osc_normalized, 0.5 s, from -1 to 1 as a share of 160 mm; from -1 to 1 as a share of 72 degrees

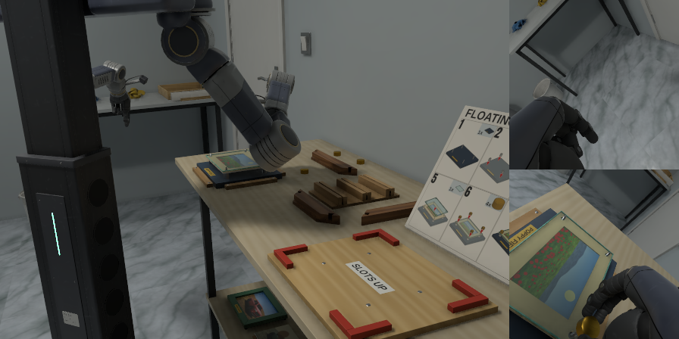R 461 -207 93, 0 0 -100, 70 72 0, 18, tips 16 31 125, 24 62 125, 6 64 125, -10 44 56, -22 42 51. L 664 467 113, 0 0 -100, -83 -56 0, 25, tips 15 -19 125, 15 -75 126, 6 -43 74, -10 -40 66, -22 -39 60. Base. Camera -875 -806 463, 87 41 -28, 41 -91 -5

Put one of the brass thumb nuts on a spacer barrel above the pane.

[0.000, -0.006, -0.006, 0.000, 0.000, 0.000, 0.94, 0.000, 0.000, 0.000, 0.000, 0.000, 0.000, 0.000, 0.000, 0.000, 0.000, 0.000, 0.000, 0.000, 0.000, 0.000, 0.000, 0.000, 0.000, 0.000, 0.000, 0.000, 0.49, 0.000, 0.000, 0.000, 0.000, 0.000, 0.000, 0.000, 0.000, 0.000, 0.000, 0.000, 0.000, 0.000, 0.000, 0.000, 0.000, 0.000, 0.000]
